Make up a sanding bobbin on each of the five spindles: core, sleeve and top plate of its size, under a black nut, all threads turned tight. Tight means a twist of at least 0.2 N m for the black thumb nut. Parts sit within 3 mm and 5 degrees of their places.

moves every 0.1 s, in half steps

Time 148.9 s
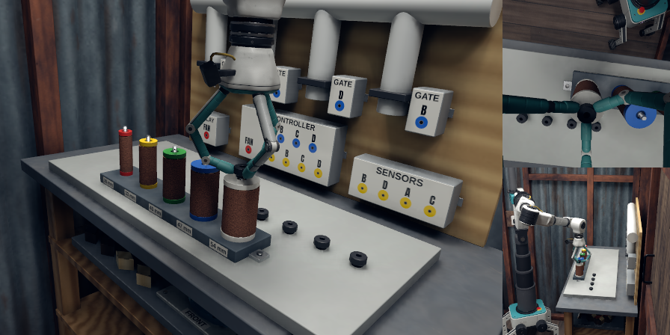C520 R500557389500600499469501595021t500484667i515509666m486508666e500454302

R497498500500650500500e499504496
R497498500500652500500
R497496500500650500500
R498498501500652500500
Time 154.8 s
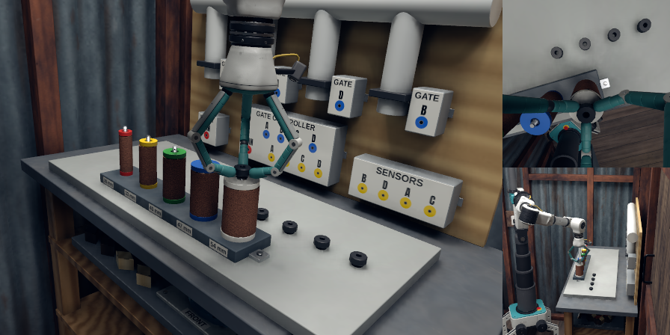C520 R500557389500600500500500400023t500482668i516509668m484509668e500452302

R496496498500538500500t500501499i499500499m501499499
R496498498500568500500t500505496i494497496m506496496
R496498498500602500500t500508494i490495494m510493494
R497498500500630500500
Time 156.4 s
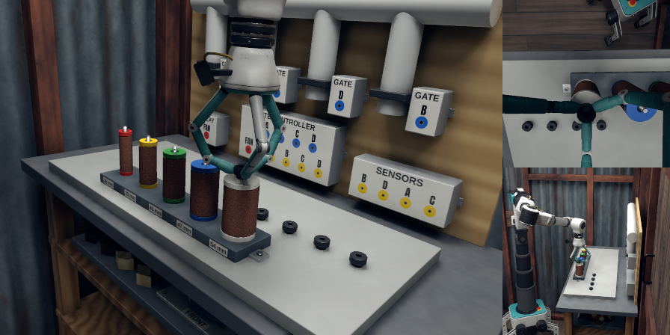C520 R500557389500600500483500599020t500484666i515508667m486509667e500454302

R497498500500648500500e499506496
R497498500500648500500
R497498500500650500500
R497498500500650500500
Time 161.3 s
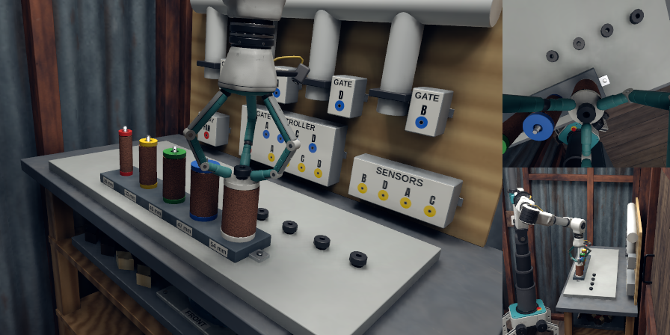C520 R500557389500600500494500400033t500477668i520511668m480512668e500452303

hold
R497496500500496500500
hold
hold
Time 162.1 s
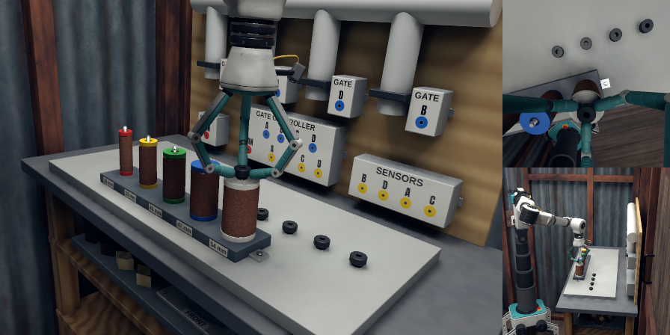C520 R500557389500600500502500400024t500481668i516509668m484509668e500453302

R498498497500512500500t500505500i495497500m505498500
R496498498500528500500t500501499i499500499m501500499
R497498500500552500500t500505497i494497497m505497497
R496498498500588500500t500509494i489494493m510494494
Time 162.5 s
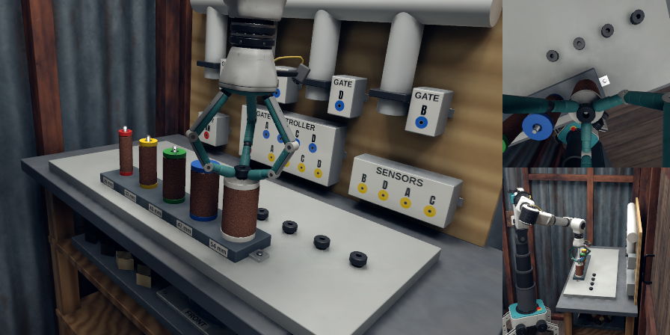C520 R500557389499600500483500401021t500483667i515508668m485509667e500453302

R497498500500618500500t500512492i486493491m513492492
R496496498500638500500t500511494i487493492
R497496500500646500500e499504498
R496496498499648498500t500510495
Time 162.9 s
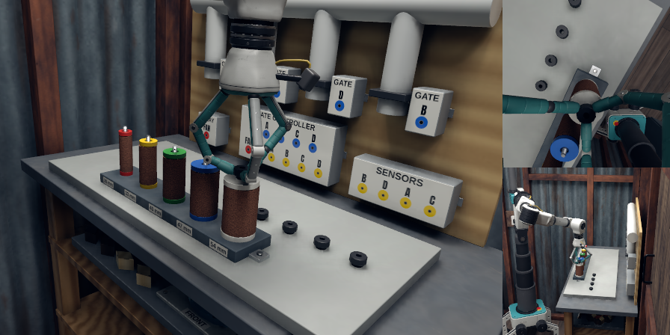C520 R500557389500600500419500441020t500484666i514508667m486508666e500452302

R496496498499648498500
R497496500500648500500
R497496500500650500500
R497496500500650500500e500504493
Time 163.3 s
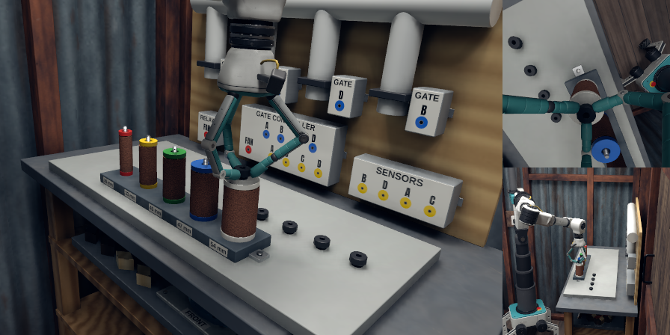C520 R500557389500600500402500522020t500484666i514508667m486509666e500453303

R497496500500650500500
R497496500500650500500
R497496500500650500500
R497496500500648500500
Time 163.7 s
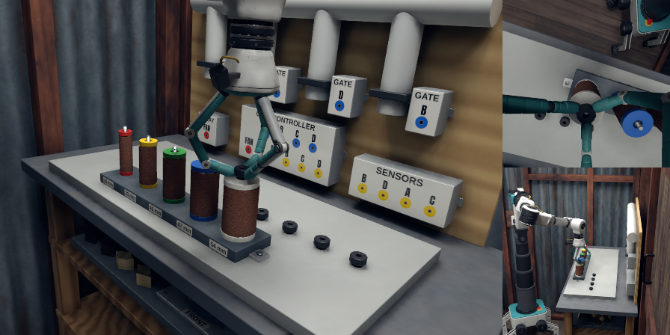C520 R500558389500600500453500588020t500484666i514507667m486509666e500454302

R497496500500648500500
R497496500500648500500e499506496
R497496500500650500500i486494493m511492493
R499496498500650500500
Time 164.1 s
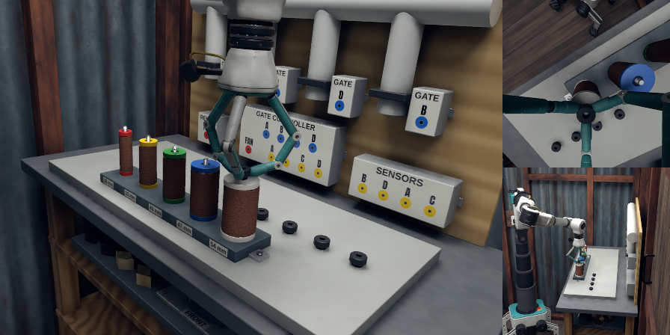C520 R500558389500600500535500594020t500484666i514508667m486508666e500454302

R499496498500650500500
R499496498500650500500
R499496498500650500500
R498496497500648500500e498504494
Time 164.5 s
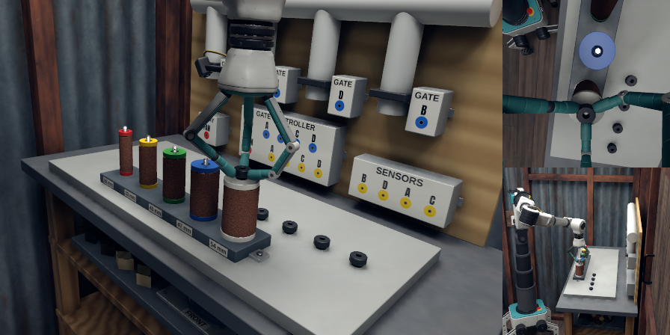C520 R500558389500600500590500544020t500484666i514508667m486508666e500454302

R498496497500648500500
R498496497501648502500
R498496497501650502500
R498496497500650500500
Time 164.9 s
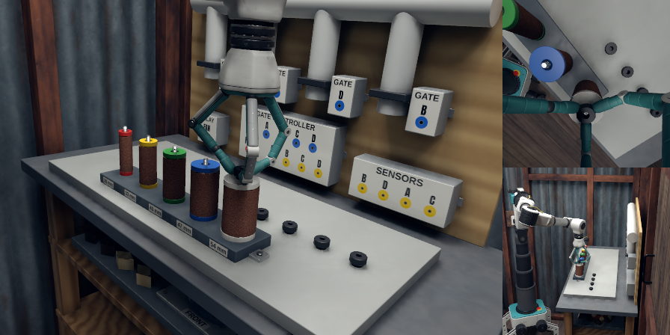C520 R500558389500600500588500452020t500484666i514508667m486508666e500454302

R496496498500642500500
R496496498500602500500
hold
R496496498500520500500
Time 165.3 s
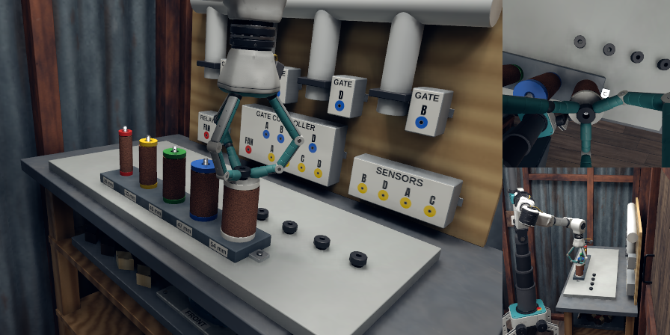C520 R500558389500600500550500413020t500484666i514508667m486508666e500454302

hold
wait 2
Rt500505498i493497497m506496497
R496496498500494500500t500501500i499500500m501500500
R496496498500476500500t500499500i501500500m499500500e498506491
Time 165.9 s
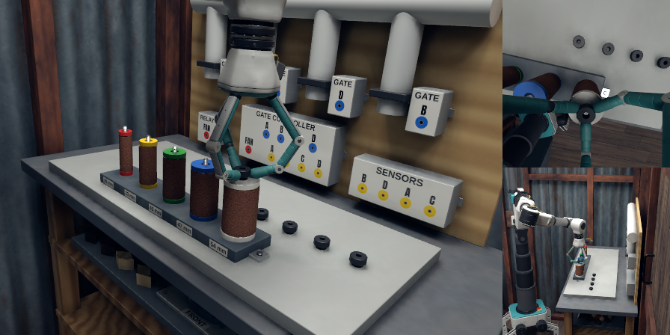C520 R500558389500600500550500413021t500483667i514508667m485508667e500454302

R496496498500452500500t500498500i501501500m499501500
R497498500502418499500t500498499i501501499m498501499
R497498500502388499500t500498499i502501499
R497498500500368500500t500496499i503501499m497502500
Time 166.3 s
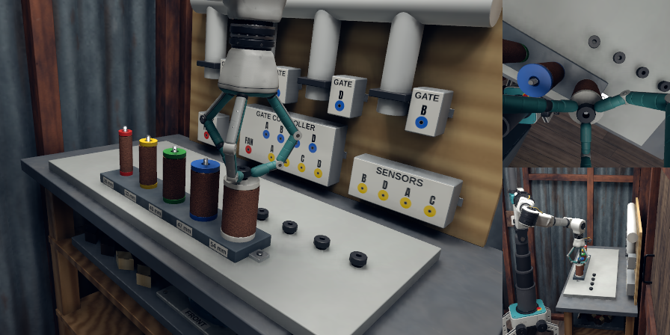C520 R500558389500600500579500439026t500480666i516510667m483509666e500455302

R497496500500360500500t500498500i503501500
R497496500500358500500t500499501i503501501
R497496500500358500500t500500501m499501501e500498500
R498498497500358500500t500499501
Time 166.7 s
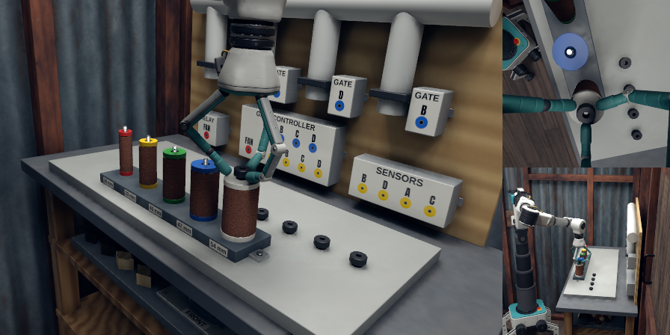C520 R500557389500600500599500514032t500478667i520511667m481511667e500454302

R496498498500358500500
R497498500500358500500
R497498500500358500500e500502500
R497498500500358500500
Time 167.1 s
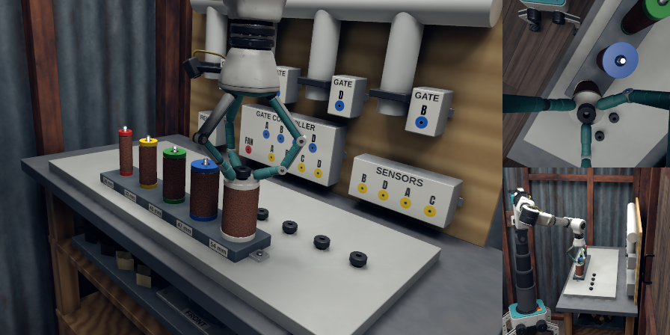C520 R500557389500600500566500576033t500477667i520511667m480511667e500454303

R497496500500358500500
R499496498500356500500
R497496500500356500500
R497498500502358499500e499500498
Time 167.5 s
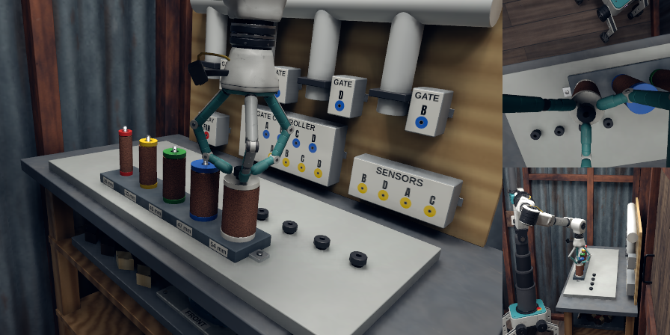C520 R500557389500600500490500599033t500477667i520511668m480511667e500453303

R496498498502358499500
R496498498502358499500
R496498498500364500500
R497498500499402498500
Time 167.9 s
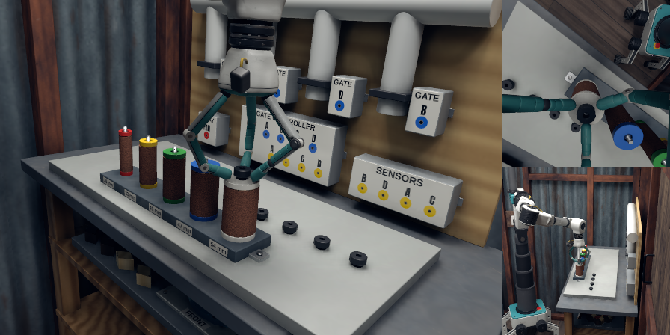C520 R500557389500600500420500561033t500477667i520511668m480511667e500453302

hold
hold
R497496500500496500500
hold
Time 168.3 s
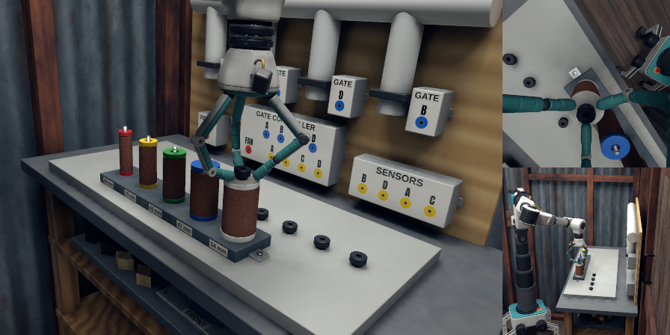C520 R500558389500600500405501531033t500477667i520511668m480511667e500453303

hold
hold
Rt500505500i496498500m504498500
R497496500500502500500
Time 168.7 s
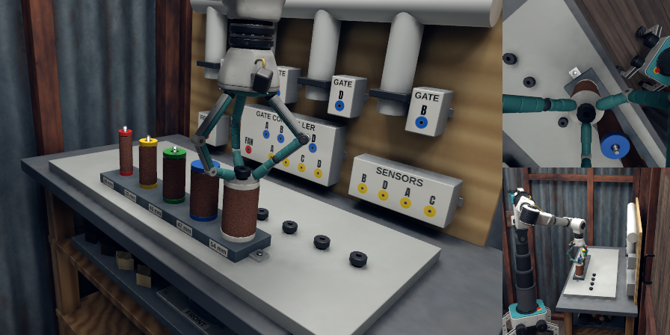C520 R500557389500600500405500531028t500480667i518510668m482510667e500453303

R497494500500506500500t500505500i496498500m504498500
R497494500500512500500t500505500i496498500m504498500
R497494500502528499500t500504498i496498498m504498498
R496496498502548499500t500512492i486492491m513492491
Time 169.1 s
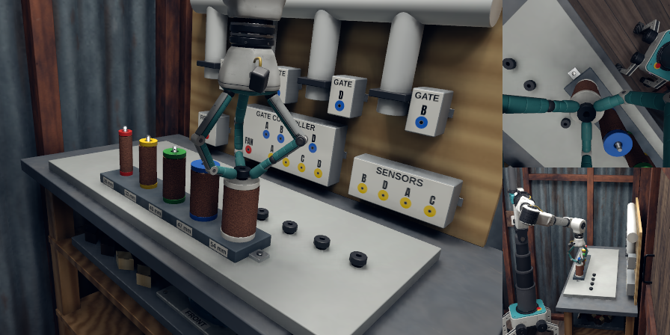C520 R500557389500600500408500540022t500483668i516509668m485509668e500453303

R496496498500582500500t500519486i478487484m522487484e498506494
R496496498500610500500t500520486i475486483m523485483
R497494500500630500500
R496494498500638500500i475487483
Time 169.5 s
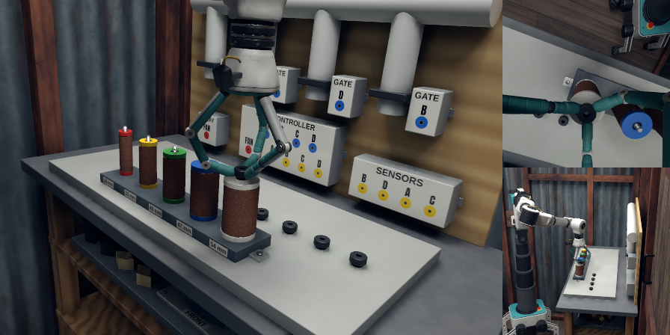C520 R500557389500600500448500586020t500485666i515508667m486510666e500454302

R497494500500640500500
R497494500500640500500
R497494500499640498500e500506497
R497494500499640498500
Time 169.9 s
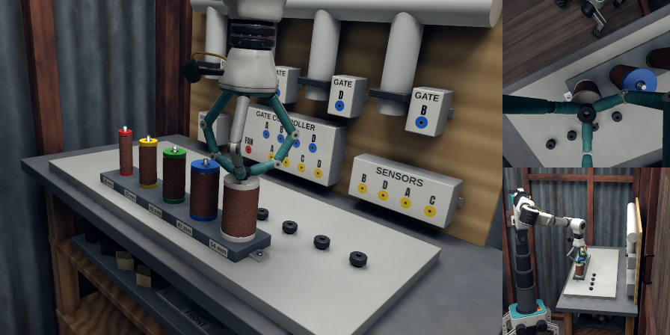C520 R500557389500600500526500597020t500485666i515508666m486510666e500453302

R497494500498640501500
R499494498500640500500i474488483
R499494498500632500500
R500494497500620500500
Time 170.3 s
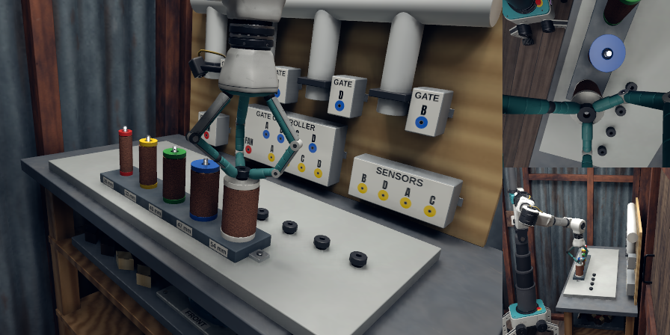C520 R500557389500600500586500551020t500485666i515508667m486510666e500454302

R500494497498608501500
R499492496498600501500
R499494496498592501500e498504491
R501494494500588500500
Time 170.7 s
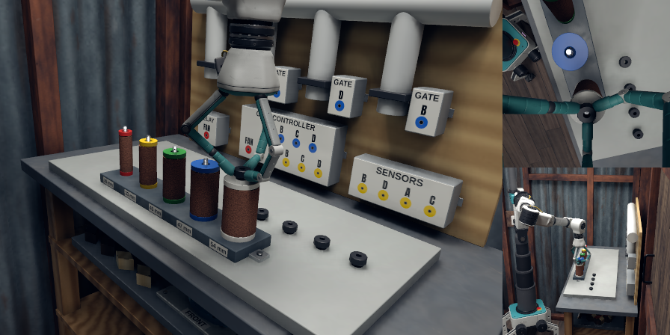C520 R500558389500600500600500496020t500485666i516507666m487510666e500454302

R500492493500582500500t500518488i473489482m522483483
R498492494500580500500
R498494494501576502500
R498492494501574502500
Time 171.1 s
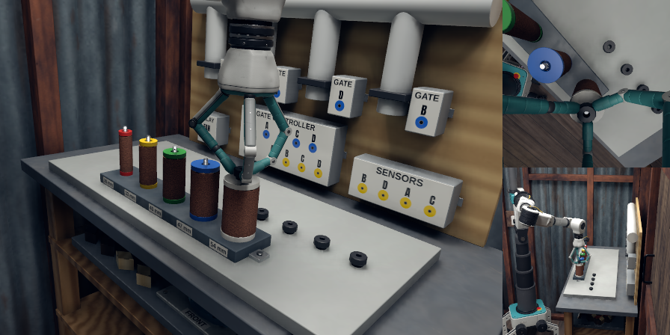C520 R500558389500600500588500453020t500484666i516506666m487510666e499454302

R496492495501574502500t500519488i472491482m521483484
R496492495500574500500
R496494495500572500500i470493482m519481484
R496494495500566500500
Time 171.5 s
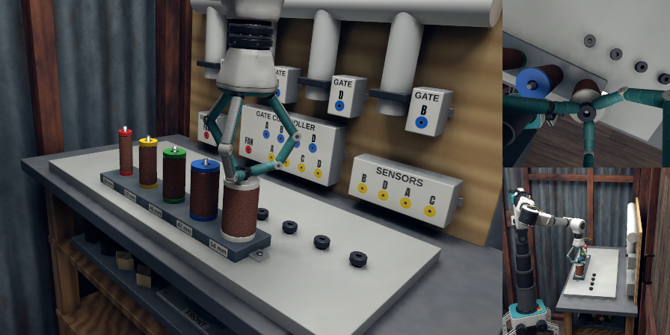C520 R500557389500600500563500422021t500484666i518505667m489511666e499454301

R496494495501546502500
R496494495501526502500i469496481m518479483
hold
Ri467497481m516477483
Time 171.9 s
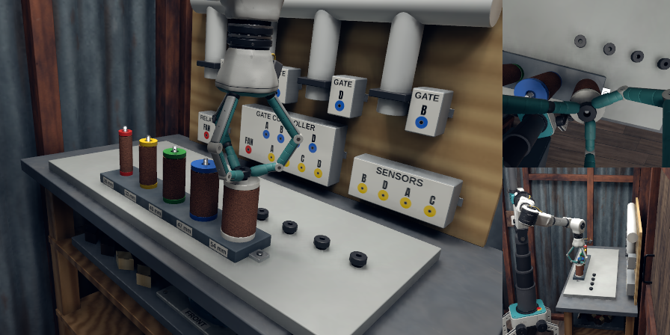C520 R499557389500600501551500414021t500484666i519504667m490512666e499454301

hold
hold
Rt500510495i484495492m510489493
Rt500501500i499500500m501500500
R496492495t500499500i500500501m499500500
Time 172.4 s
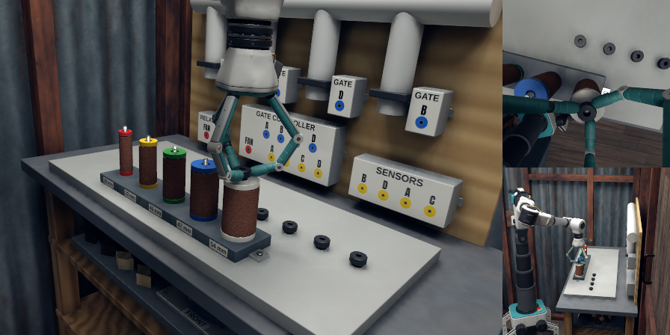C520 R499557389500600500551500414022t500484667i519504667m490512667e499454301

Rt500499499i501501500m498501500
Rt500498499i501502499m497501500
Rt500498499i502502499m497502500
Rt500493500i504506500m492502500
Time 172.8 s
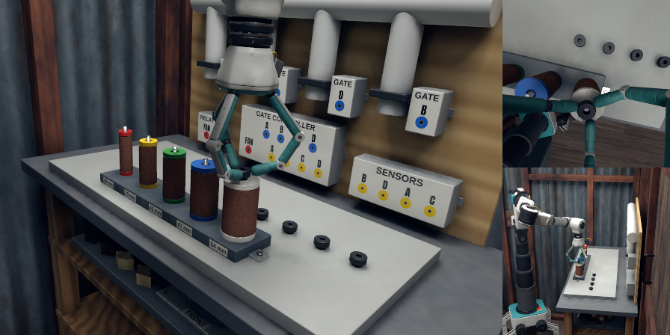C520 R499557388500600501550501413027t500480666i521505667m487514667e499454301

Rt500492500i502506500m492501500
Rt500495501i500505500m493499500
Rt500500501i499503500m497499501
R497498500500496500500
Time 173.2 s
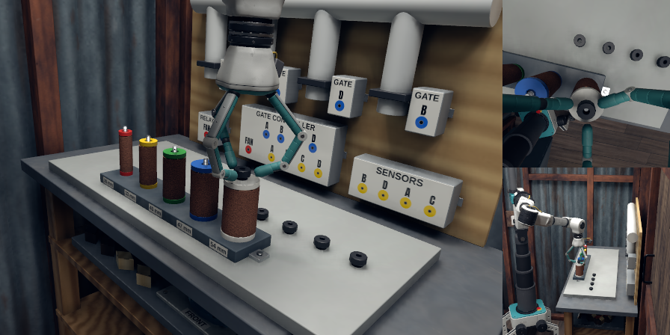C520 R499557388500600501550501413039t500474667i523512667m479513667e499454301

R497498500500490500500m499499500
R497496500500472500500e499506498
R497496500500444500500
R496496498499412498500
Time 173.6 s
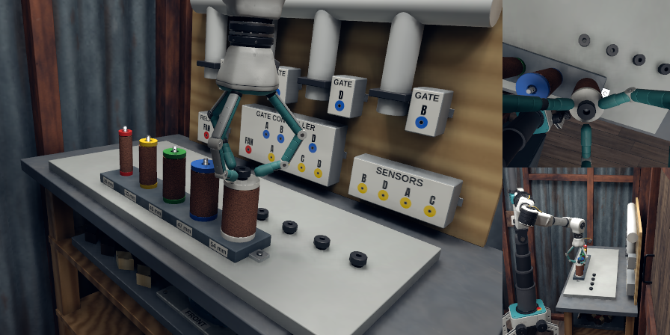C520 R499557388499600501561501421038t500475667i522512667m478513667e499454301

R499494498499386498500
R497494500500370500500
R498492501500362500500
R498492501500360500500e500502500
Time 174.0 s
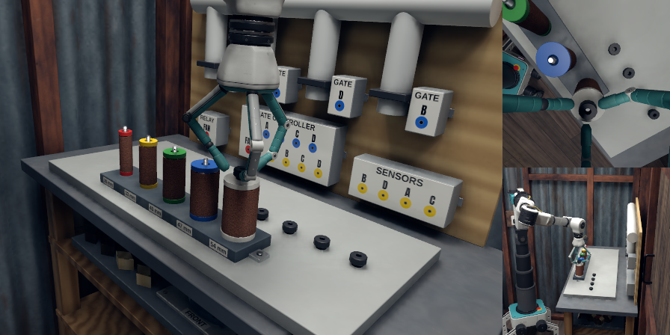C520 R499556388499600500598501478038t500475667i522512667m478513667e499454301

R500490503500360500500e500504497
R498490504500358500500
R499490506500358500500
R499490506500358500500
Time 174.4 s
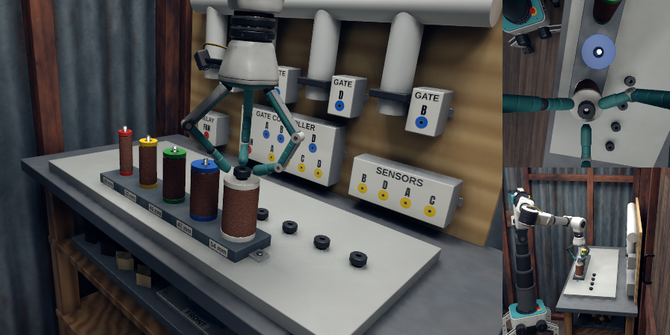C520 R500555389500600500583500556038t500475667i522512667m478513667e499454302

R500490507500360500500
R503488510500360500500
R503486515500358500500
R506486518502358499500e504510509
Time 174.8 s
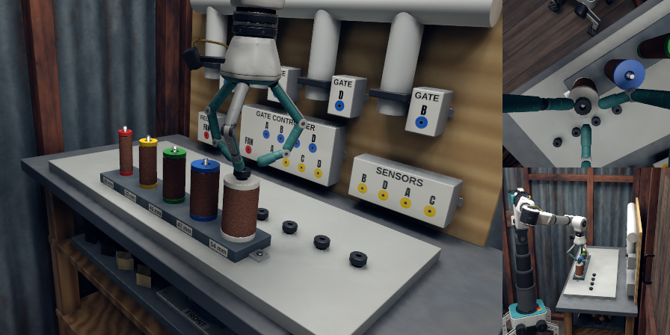C520 R501553391500600500517500598038t500475667i522512667m478513667e500454303

R504488519502358499500
R505490521502360499500
R505492521499358498500
R508494524499358498500
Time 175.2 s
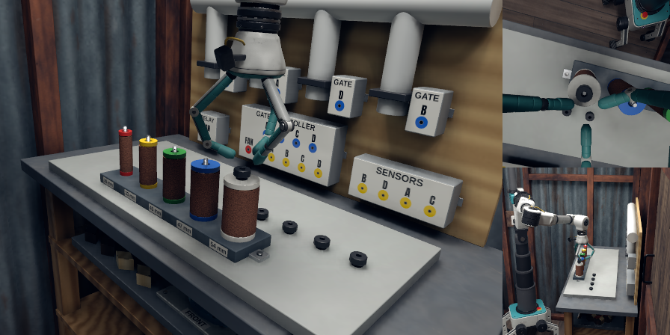C520 R502552394500600500449500586038t500475667i522512667m478513667e501455305

R508498524499358498500
R510500527500360500500
R509504528500360500500
R509506528500360500500
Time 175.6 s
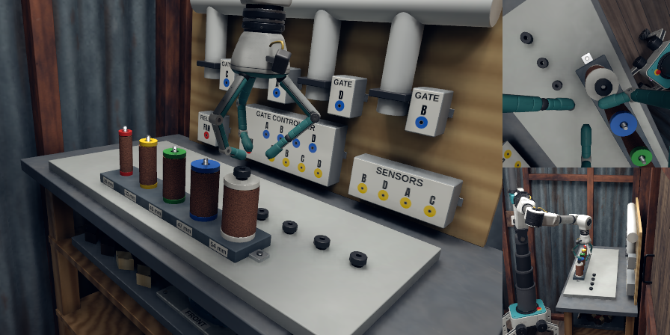C520 R504552398500600500402500522038t500475667i522512667m478513667e503457310

R509510528502358499500
R509514526502370499500
R508516524502392499500
R510534530500424500500
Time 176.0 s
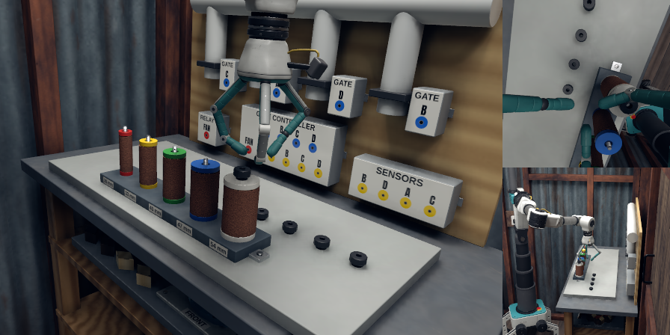C520 R506554403500600500415500447038t500475667i522512667m478513667e504459314

R516562543
R518584549
R515594544502496499500
R510584530
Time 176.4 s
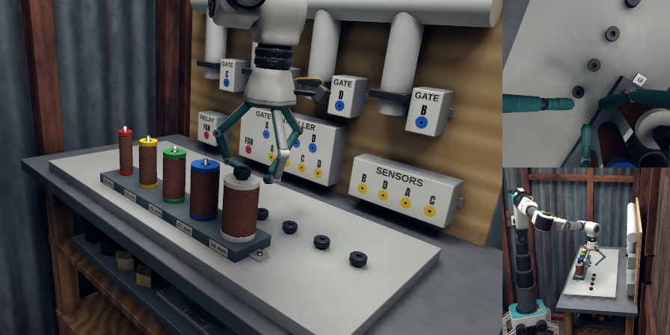C520 R509567411499600500431499427038t500475667i522512667m478513667e506466323

R505566516
R503544510
R499526506e502506516
hold
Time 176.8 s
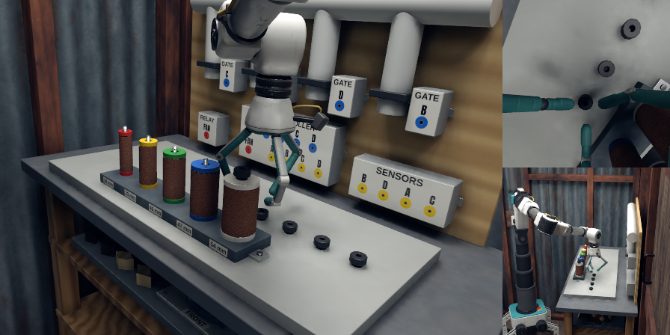C520 R510577414500600500431500427038t500475667i522512667m478513667e506470328

R497502500
hold
hold
hold
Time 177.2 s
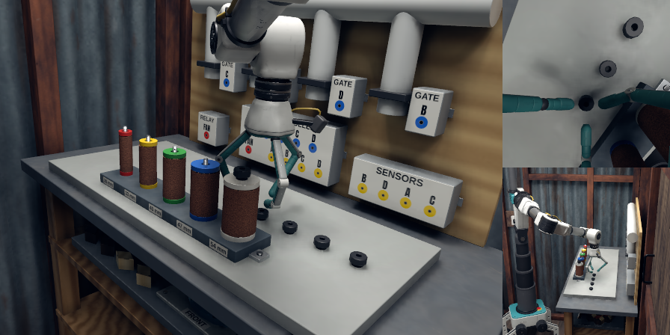C520 R510577414500600500431500427038t500475667i522512667m478512667e506470328

R499510498
R499524498
R499536498
R497538500
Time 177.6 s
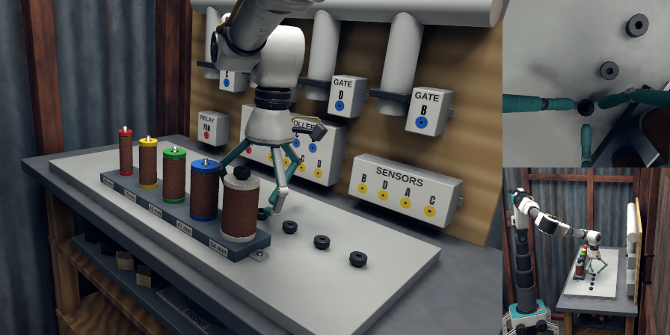C520 R510582414500600500431500427038t500475667i522512667m478512667e506471329

R496530501
R497520500
hold
hold
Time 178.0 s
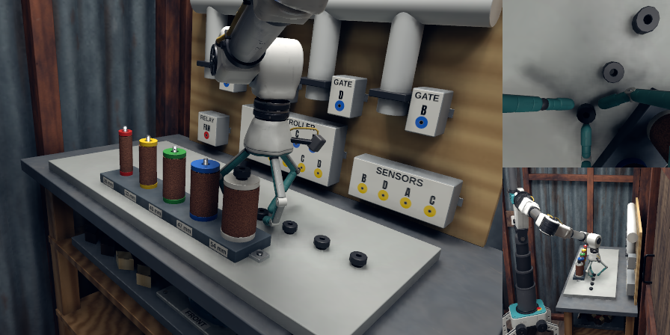C520 R510585414500600500431500427038t500475667i522512667m478513667e506472330

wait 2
Rt500505500i496498500m504498500
hold
Rt500505500i496498500m504498500
Rt500505500i496498500m504498500
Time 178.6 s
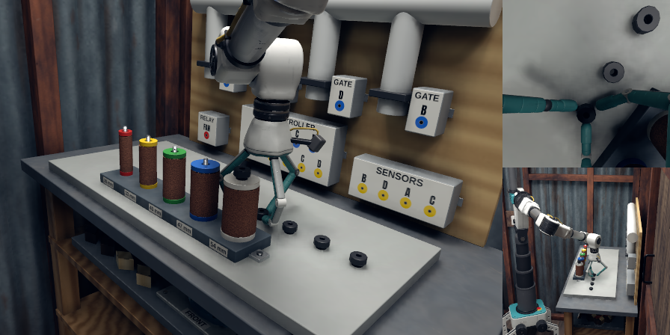C520 R510586414500600500431500427030t500479667i519511667m481511667e506472330

Rt500505500i496498500m504498500
Rt500505500i496498500m504498500
Rt500501500i499500500m500499500
Rt500502498i496498498m503498498
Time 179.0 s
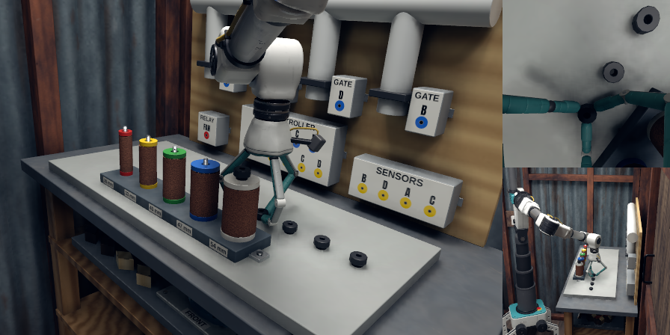C520 R510585414500600500431500427023t500484668i516509668m484510668e506472330

Rt500505496i494496496m506496496
Rt500506496i492495495m508496495
R496492498i493496496m507496496
R496480498m507496497
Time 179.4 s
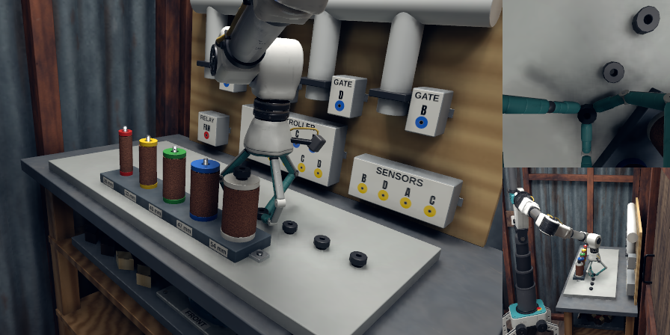C520 R510585414500600500431500427021t500485666i515509667m485509666e506472330

R493458498
R492430496
R481404491
R468384486
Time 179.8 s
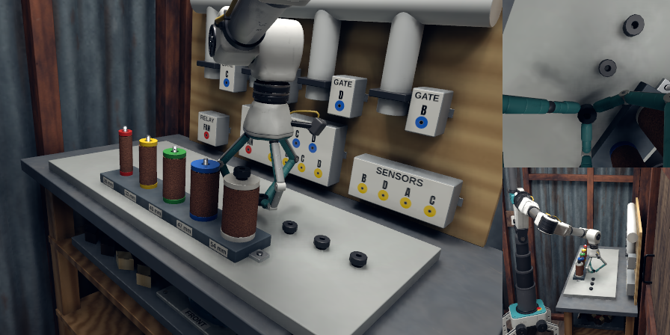C520 R509576413500600501431501427021t500485666i515509667m485509666e506469327

R453380480500490500500
R438392473498472501500
R429412471498444501500
R424434467498416501500
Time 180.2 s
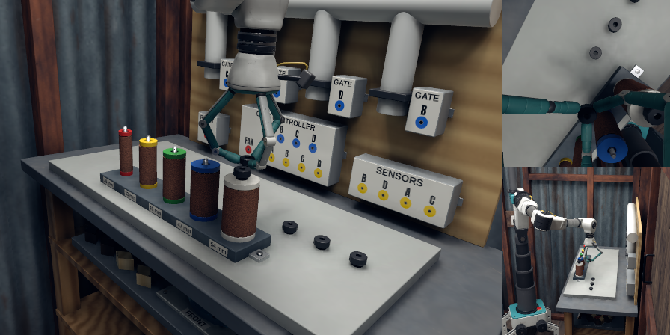C520 R500558410500600501441501419021t500485666i515509667m485509666e505463320

R426456467500396500500
R431474471500386500500
R442486475500394500500
R454494482498412501500
